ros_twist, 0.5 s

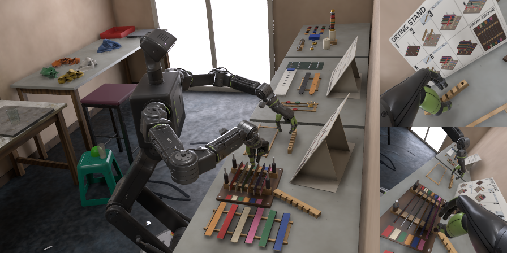R 413 -176 174, 0 0 -100, 33 95 0, 12, tips 15 33 125, 23 60 125, 6 61 125, -10 40 66, -21 39 59. L 569 212 97, 0 -1 -100, -95 31 -1, 35, tips 15 -22 125, 24 -71 126, 6 -71 126, -10 -40 66, -21 -39 60. Base. Camera 430 -1547 1051, -16 88 -45, 98 12 -13

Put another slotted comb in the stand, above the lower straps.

right_twist: {linear: {x: 0.041, y: -0.018, z: -0.020}, angular: {x: 0.00, y: 0.02, z: -0.10}}
right_gripper: {position: 0.040}
right_thumb: {thumb_x: 0.000, thumb_y: -0.032, thumb_z: 0.001}
right_index: {index_x: 0.000, index_y: 0.035, index_z: 0.000}
right_middle: {middle_x: 0.000, middle_y: 0.032, middle_z: 0.001}
right_ring: {ring_x: 0.000, ring_y: 0.000, ring_z: 0.000}
right_little: {little_x: 0.000, little_y: 0.000, little_z: 0.000}
left_twist: {linear: {x: 0.000, y: 0.000, z: 0.000}, angular: {x: 0.00, y: 0.00, z: 0.00}}
left_gripper: {position: 0.034}
left_thumb: {thumb_x: 0.000, thumb_y: 0.000, thumb_z: 0.000}
left_index: {index_x: 0.000, index_y: 0.000, index_z: 0.000}
left_middle: {middle_x: 0.000, middle_y: 0.000, middle_z: 0.000}
left_ring: {ring_x: 0.000, ring_y: 0.000, ring_z: 0.000}
left_little: {little_x: 0.000, little_y: 0.000, little_z: 0.000}
cmd_vel: {linear: {x: 0.000, y: 0.000}, angular: {z: 0.000}}
